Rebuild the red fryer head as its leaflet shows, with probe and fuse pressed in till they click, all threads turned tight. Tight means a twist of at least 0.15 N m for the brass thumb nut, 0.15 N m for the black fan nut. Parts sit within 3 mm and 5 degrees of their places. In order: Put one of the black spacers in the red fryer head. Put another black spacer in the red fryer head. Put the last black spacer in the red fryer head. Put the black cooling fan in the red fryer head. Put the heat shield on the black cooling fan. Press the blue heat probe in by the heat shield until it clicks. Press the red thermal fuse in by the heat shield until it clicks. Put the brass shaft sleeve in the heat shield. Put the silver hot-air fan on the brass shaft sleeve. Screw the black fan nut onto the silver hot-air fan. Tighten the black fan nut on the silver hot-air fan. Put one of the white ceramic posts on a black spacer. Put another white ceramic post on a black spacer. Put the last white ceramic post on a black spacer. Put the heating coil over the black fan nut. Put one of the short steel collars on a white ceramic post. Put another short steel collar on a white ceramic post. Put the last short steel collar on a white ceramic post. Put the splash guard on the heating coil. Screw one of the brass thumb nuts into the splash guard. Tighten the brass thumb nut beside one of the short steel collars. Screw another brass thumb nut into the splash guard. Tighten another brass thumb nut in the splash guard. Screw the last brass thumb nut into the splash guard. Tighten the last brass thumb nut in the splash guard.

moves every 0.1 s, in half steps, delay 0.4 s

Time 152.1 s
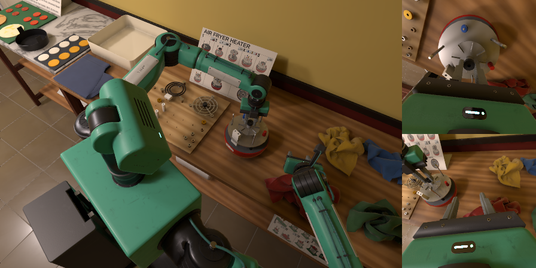C554 R589696367523559577596500471052e591673234 L554718421499600500592500461026e469648454

L499498499500614500500
L499498499500614500500
L499498499500614500500e504510499
L500498497500614500500
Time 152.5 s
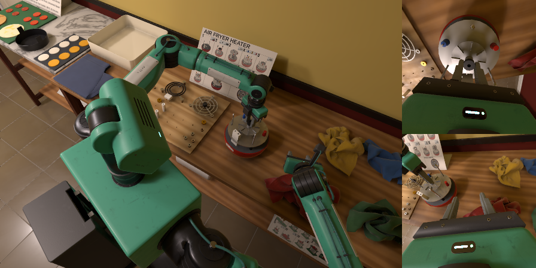C554 R589696367523559577596500471052e591673234 L554718421499600500534500406026e468650454

L500498497500614500500
L500498497500614500500e500506500
L499498496500614500500
L499498496500614500500
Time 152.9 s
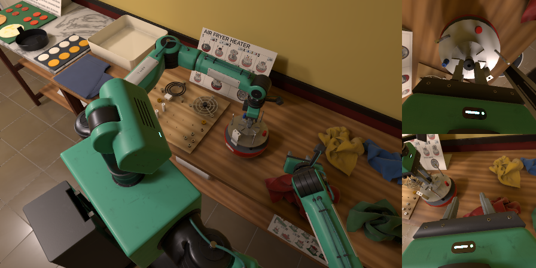C554 R589696367523559577596500471052e591673234 L554718421499600501453500412026e468651455

L499498496500614500500e499510501
L499498496497614500500
L499498496499614501500e500506500
L497498497500614500500
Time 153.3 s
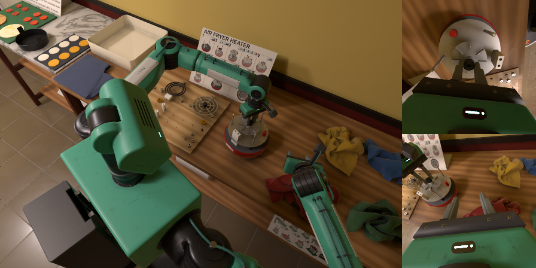C554 R589696367523559577596500471052e591673234 L554718421500600501403500475026e468653455

L497498497500614500500e500506500
L497498497500614500500
L497498497500614500500e506506498
L497498497500614500500
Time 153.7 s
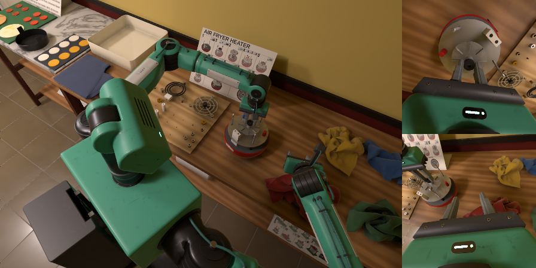C554 R589696367523559577596500471052e591673234 L555718421501600500416500554026e468654455

L497498497500606500500
L497498497500568500500
L497498497500526500500
hold
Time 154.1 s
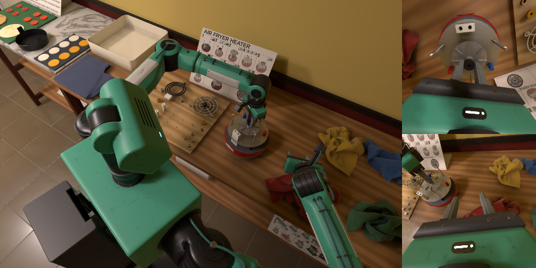C554 R589696367523559577596500471052e591673234 L555718421501600500483501599026e468655455

L496498498500500500500
hold
L496498498500500500510
L496498498500498500508
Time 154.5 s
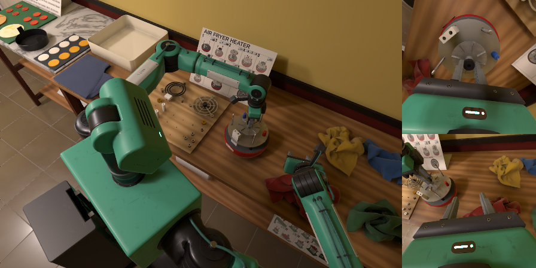C554 R589696367523559577596500471052e591673234 L555718421501600499514501599026e468656455

hold
hold
L499500501500492500500e503492497
L497500500500456500500
L497498500500414500500
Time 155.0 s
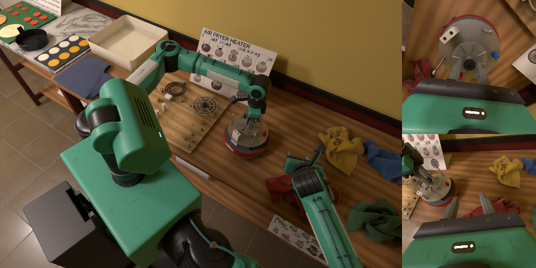C554 R589696367523559577596500471052e591673234 L555718421500600499513501599034e468656455

L497496500500392500500e501496499
L496498501500390500500
L496498501499390499500
L497500500499388499500e501496499
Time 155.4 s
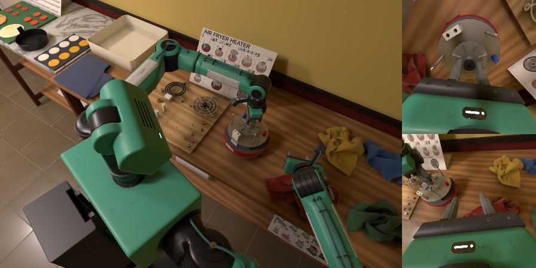C554 R589696367523559577596500471052e591673234 L555718421500600499482501598034e468655455

L497498500500388500500
L497496500500388500500
L496498501500390500500e501496499
L496498501500390500500
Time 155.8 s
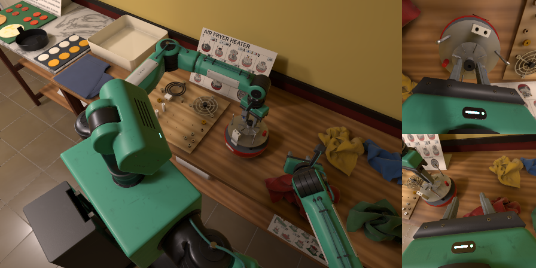C554 R589696367523559577596500471052e591673234 L555718421501600499416501555034e468654455

L496498498500388500500
L496498498500388500500e503496497
L497498500500390500500
L497498500500390500500e509492495
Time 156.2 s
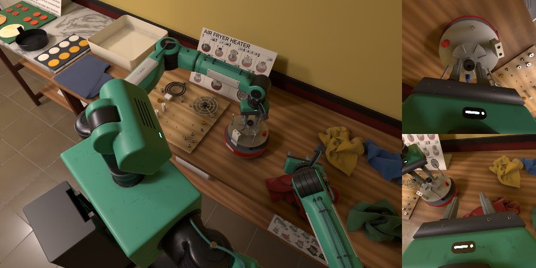C554 R589696367523559577596500471052e591673234 L555718421501600500403501478034e468653455

L497498500500388500500
L497498500501388499500
L497500500500388500500e503498497
L499498499499396499500
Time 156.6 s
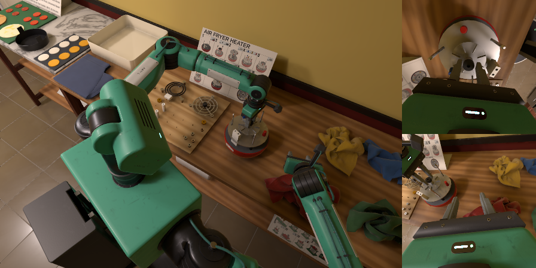C554 R589696367523559577596500471052e591673234 L554718421500600501449500414034e468652455

L499498499499434499500
hold
L496498501500496500500
L496498501500500500466
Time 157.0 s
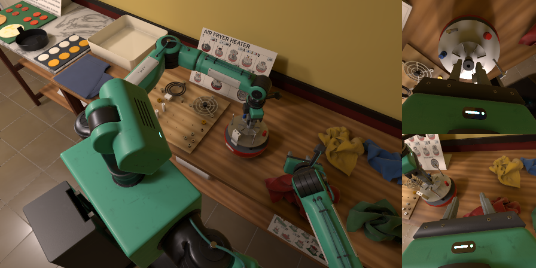C554 R589696367523559577596500471052e591673234 L555718421499600500526501403034e469650454

L497498500
hold
hold
L497498497500508500500
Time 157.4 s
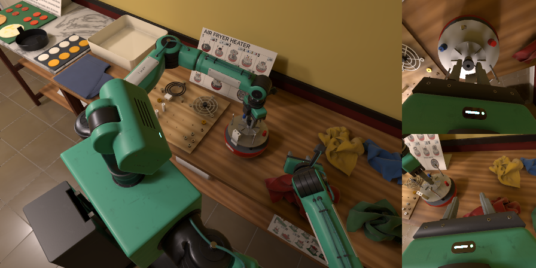C554 R589696367523559577596500471052e591673234 L554718421499600501537501407027e469651454

L497498497500542500500e501498499
L497498497500578500500
L497498497500598500500
L497498497500602500500e504510499
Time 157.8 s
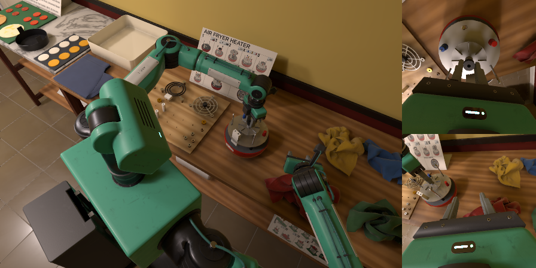C554 R589696367523559577596500471052e591673234 L554718421499600500535501406027e469651454

L497498497500602500500
L499498499500604500500e500504500
L499498499500604500500
L499498499500602500500
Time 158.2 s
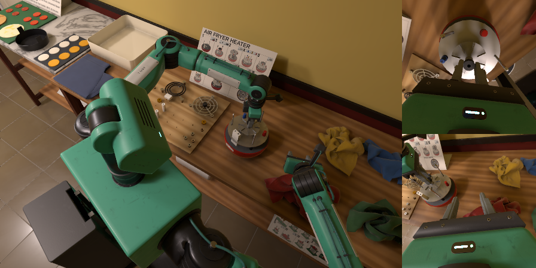C554 R589696367523559577596500471052e591673234 L554718421500600501473501404027e468651455

L499498499500602500500e506506498
L499498499500604500500
L499498499500604500500
L499498499501604501500
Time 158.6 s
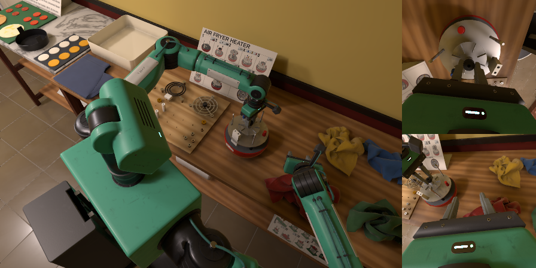C554 R589696367523559577596500471052e591673234 L554718421501600500415501447027e468653455

L499498499501602501500e507502496
L499498499500596500500
L499498499500562500500
hold
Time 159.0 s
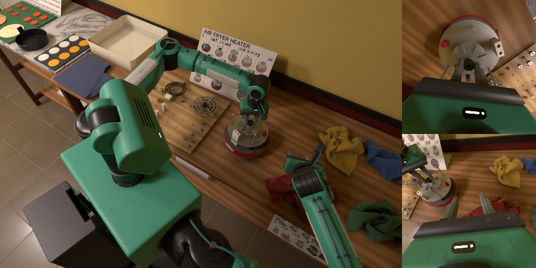C554 R589696367523559577596500471052e591673234 L555718421501600500402501518027e468654455

L499498499500506500500
hold
L499498499500506500500
L499498499500522500500
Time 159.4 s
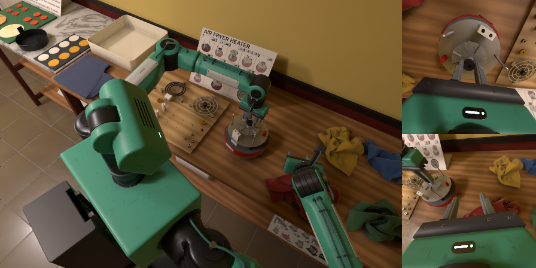C554 R589696367523559577596500471052e591673234 L555718421501600500419501559027e468654455

L499498499500536500500
L499498499500528500500
L499498499500514500500
hold
L499498499
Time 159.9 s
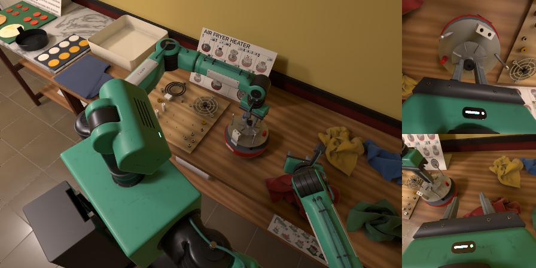C554 R589696367523559577596500471052e591673234 L555718421501600500425501566027e468655455

L499498499501502499513
hold
hold
L497498500499502499500
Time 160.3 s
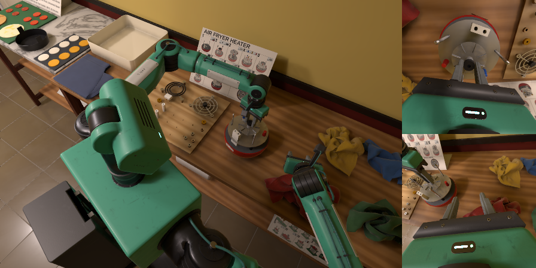C554 R589696367523559577596500471052e591673234 L555718421500600500431500572027e468655455

hold
hold
L491470502500498500500
L483442507500496500500e490470504
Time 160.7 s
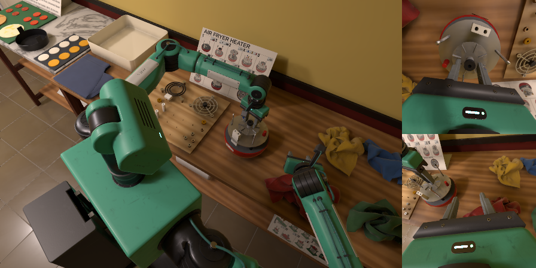C554 R589696367523559577596500471052e591673234 L555718421501600500431500573040e468655455

L458438519500494500500e464466516
L430454530500492500500e439476528
L411470542500490500500e420486534
L402480547499490501494e407492534
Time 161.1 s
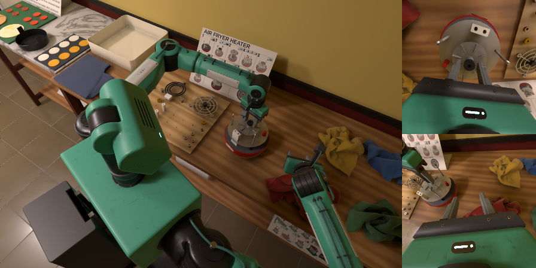C554 R589696367523559577596500471052e591673234 L554714421501600500431501572040e466652456

L398492548499490501500e402500531
L398498548500490500500e398504527
L398504548501488501500e398508521
L398508548500488503500e399512515
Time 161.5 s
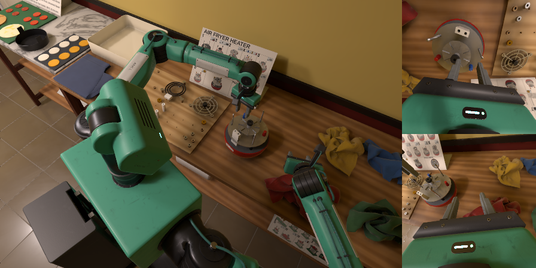C554 R589696367523559577596500471052e591673234 L540706428501600500427501568040e449648463

L400512547499488501500e396514510
L400514547500490500500e398514503
L400518547500490500500e395514497
L401520545501490501500
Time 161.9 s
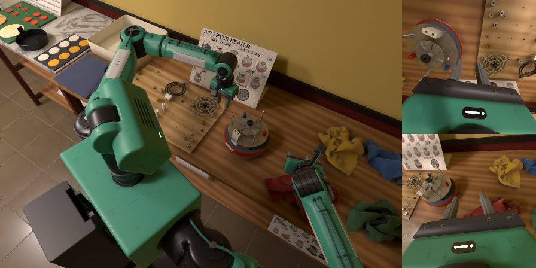C554 R589696367523559577596500471052e591673234 L519706438501600500421500562034e427649468

L401522545500488503500
L401526545499488501500
L403530544500490500500
L404532543501490501500
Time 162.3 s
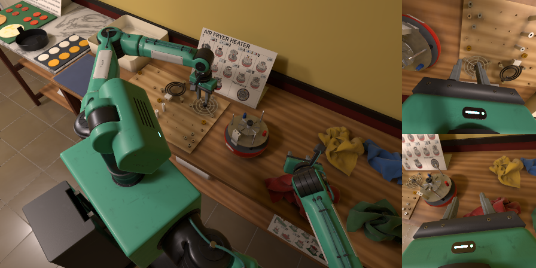C554 R589696367523559577596500471052e591673234 L498710449501600500417501555034e403652467

L405536544501490501500
L407542543500488500500
L414550539500488500500
L423558534501490501500
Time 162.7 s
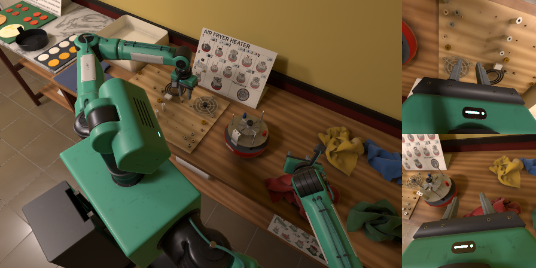C554 R589696367523559577596500471052e591673234 L478716458500600500413501549034e382657462

L446562524501492501500
L469558514500494500500
L488534505
L497510500
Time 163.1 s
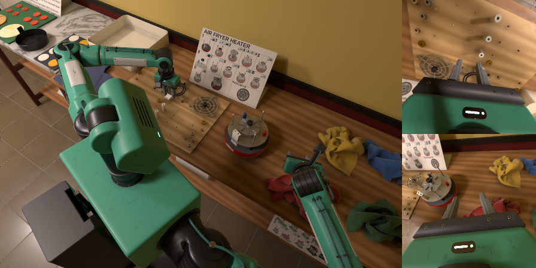C554 R589696367523559577596500471052e591673234 L459726467500600499409501541034e366660454

L499498499
hold
hold
hold
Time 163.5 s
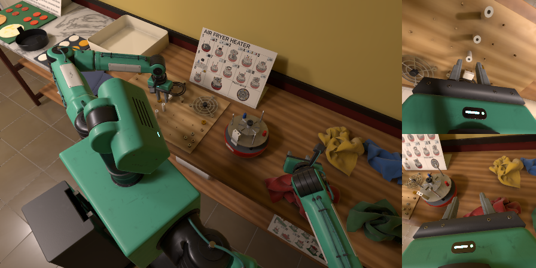C554 R589696367523559577596500471052e592673234 L453736471500600499408500538034e364662453

L502498496
hold
L502498496
hold
hold
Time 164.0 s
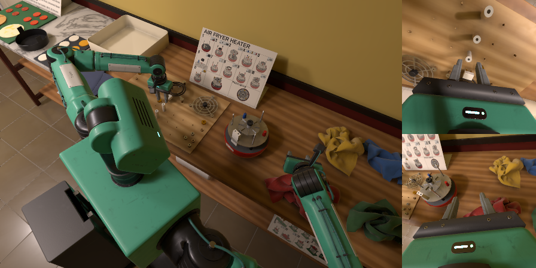C554 R589696367523559577596500471052e592673234 L453736470500600500407500538034e364662453

hold
L499516499
L497532500
L497536500
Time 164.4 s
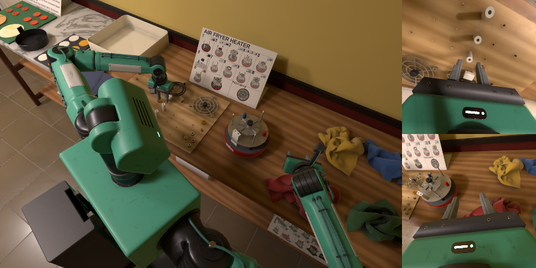C554 R589696367523559577596500471052e592673234 L454736470500600500407500538034e364662453

L499530499
L500528497
L500524497
L499514499
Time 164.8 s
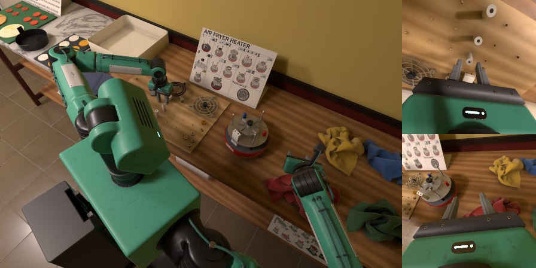C554 R589696367523559577596500471052e591673234 L453741470500600499407500538034e365662453

hold
hold
L497498497500500500466
hold
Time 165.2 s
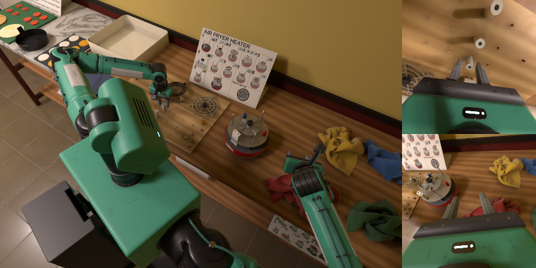C554 R589696367523559577596500471052e591673234 L454746470500600499408500538034e366663454

hold
hold
hold
hold
